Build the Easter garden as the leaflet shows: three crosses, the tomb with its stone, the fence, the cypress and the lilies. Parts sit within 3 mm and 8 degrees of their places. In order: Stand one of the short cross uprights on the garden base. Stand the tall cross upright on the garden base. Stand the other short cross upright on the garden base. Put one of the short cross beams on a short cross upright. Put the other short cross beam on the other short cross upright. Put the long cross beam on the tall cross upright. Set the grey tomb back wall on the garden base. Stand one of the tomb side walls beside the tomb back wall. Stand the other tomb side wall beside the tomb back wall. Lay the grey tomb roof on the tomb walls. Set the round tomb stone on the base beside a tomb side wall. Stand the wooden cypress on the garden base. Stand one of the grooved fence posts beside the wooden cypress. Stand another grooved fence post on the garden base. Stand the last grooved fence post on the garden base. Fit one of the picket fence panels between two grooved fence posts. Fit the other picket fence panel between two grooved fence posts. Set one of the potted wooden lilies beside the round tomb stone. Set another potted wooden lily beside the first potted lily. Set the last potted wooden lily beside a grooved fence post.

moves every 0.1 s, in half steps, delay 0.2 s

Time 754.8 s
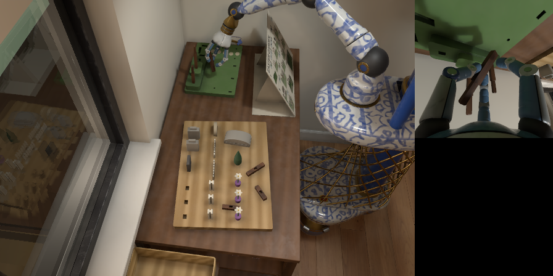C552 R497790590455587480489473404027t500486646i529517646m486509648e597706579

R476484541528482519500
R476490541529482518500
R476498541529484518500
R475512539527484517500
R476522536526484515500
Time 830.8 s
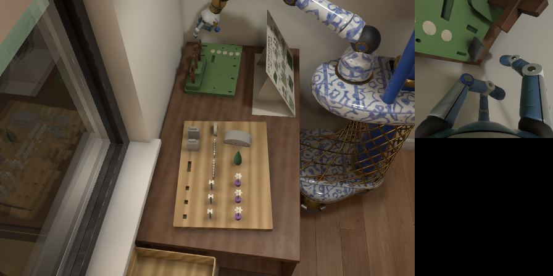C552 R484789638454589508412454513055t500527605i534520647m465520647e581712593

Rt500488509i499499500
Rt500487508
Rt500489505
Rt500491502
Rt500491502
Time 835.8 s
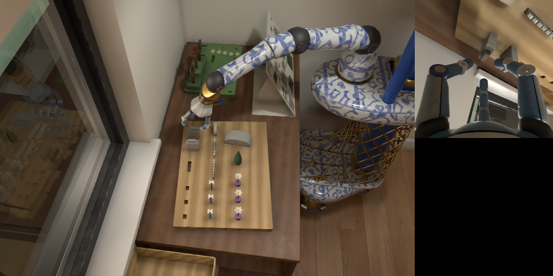C552 R477792494461592502496500400045t500469647i526515646m474515647e574716524

hold
R498518501499500498500
R497538499498500496500
R499556498
R500558500
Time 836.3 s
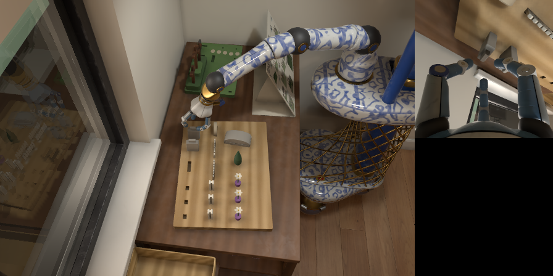C552 R477793494461592502496500400045t500469647i526515646m474515647e574717524

R501548502
R501534502
R500516500
hold
R500500500
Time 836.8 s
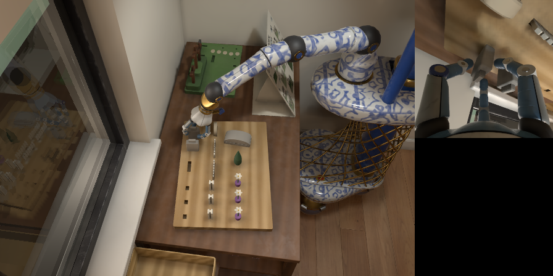C552 R477806494463593502496500400045t500469647i526515646m474515647e572725524

hold
Rt500510500i494497500m507496500
Rt500511500
Rt500509500
Rt500505500i497498500
Rt500508499i496496500m503497499
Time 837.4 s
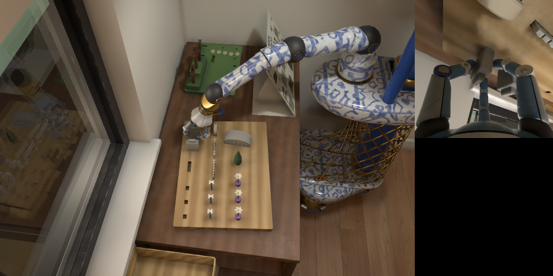C552 R477807494463593502496500400034t500477647i522513646m478513647e572725524

Rt500510498i495495500m504496499
Rt500512496i494494499m505494498
Rt500513495i494493498m505493498
Rt500514493i495491496m505491497
Rt500514491i497491496m505490496
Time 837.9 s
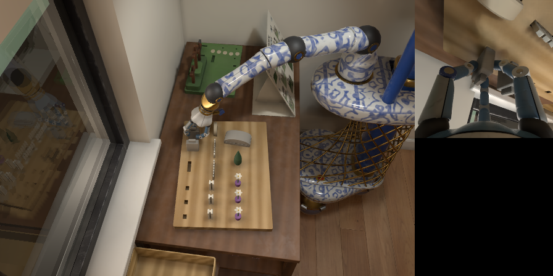C552 R477806494463593502496500400029t500480648i519513648m480513647e572725524

hold
hold
hold
hold
hold
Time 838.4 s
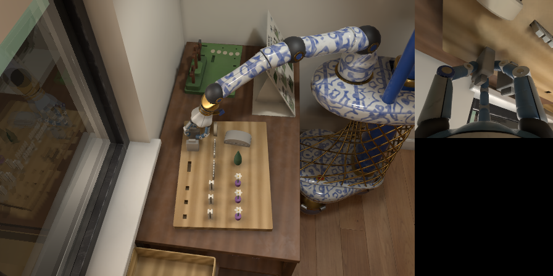C552 R477807494463593502496500400028t500480646i519513647m481513647e572725524

hold
R501498502
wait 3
R500488500
R500476500
R502466504
R505464511
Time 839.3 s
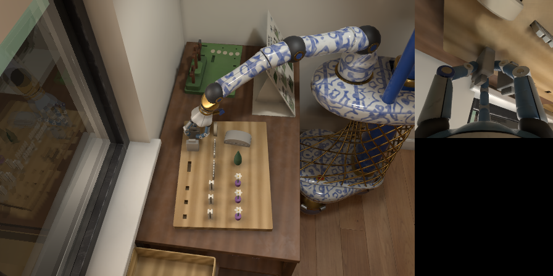C552 R477806494463593502496500400028t500480646i519513647m481513647e572725524

R515466535
R528470560502502499500
R537470582
R542470593499504498500
R542470599
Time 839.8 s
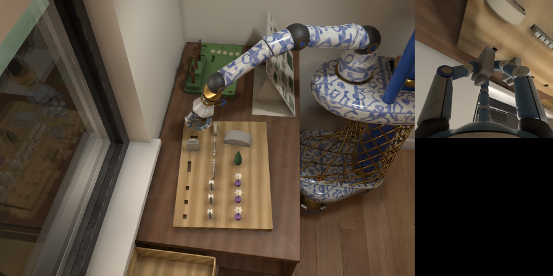C552 R480798501462593502495500400028t500480646i519513647m481513647e575712528

R540470600
R537470602501502497500
R533470603501504497500
R529470605
R525468605502502499500
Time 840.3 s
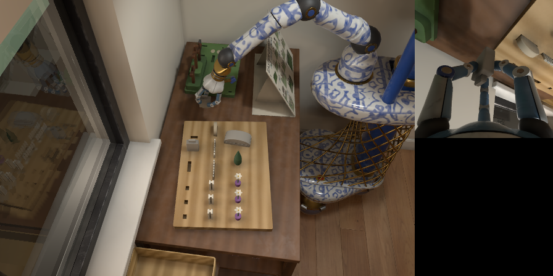C552 R490790527462593502493500400028t500480646i519513647m481513647e582691543

R520468604502504499500
R516468604
R509470605499502498500
R504470607499502498500
R499468607499504498500
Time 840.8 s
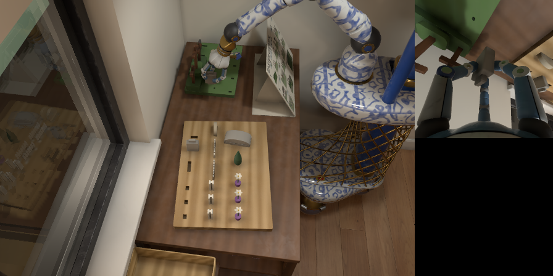C552 R496782555463593504490501400028t500480646i519513647m481513647e589682558

R495468606
R489468607500502500500
R484470607500504500500
R482470605
R479474604
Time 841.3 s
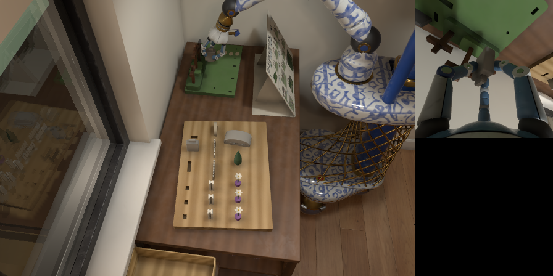C552 R495773583464593504488500401028t500480646i519513647m481513647e592682573

R475488604501502502500
R472506603501504502500
R474536593
R476562582503502501500
R481584562503502501500
